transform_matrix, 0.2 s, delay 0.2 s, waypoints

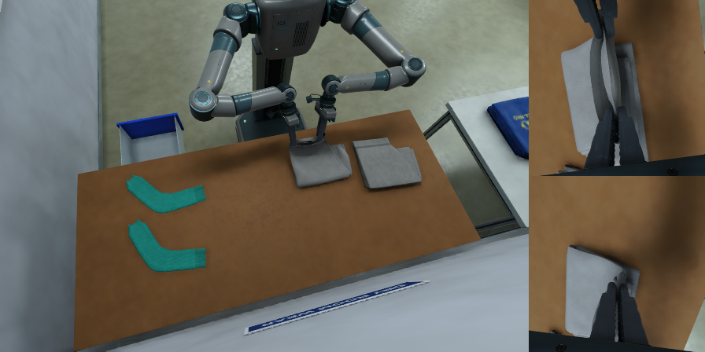R 546 -81 938, 43 13 -89, -90 0 -44, 5. L 548 48 939, 43 -14 -89, -90 1 -43, 7. Base. Camera 1119 -411 2034, -37 13 -92, 25 97 4
right matrix: 0.053 -0.900 0.434 0.546 -0.991 0.005 0.131 -0.081 -0.120 -0.437 -0.892 0.938; gripper: 0.005
left matrix: -0.070 -0.901 0.429 0.548 -0.990 0.009 -0.144 0.048 0.126 -0.435 -0.892 0.939; gripper: 0.007
base: 0.000 0.000 0.000

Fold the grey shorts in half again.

right matrix: 0.056 -0.884 0.464 0.516 -0.992 0.005 0.129 -0.080 -0.117 -0.468 -0.876 0.876; gripper: 0.000
left matrix: -0.083 -0.842 0.533 0.517 -0.990 0.007 -0.143 0.048 0.117 -0.540 -0.834 0.876; gripper: 0.004
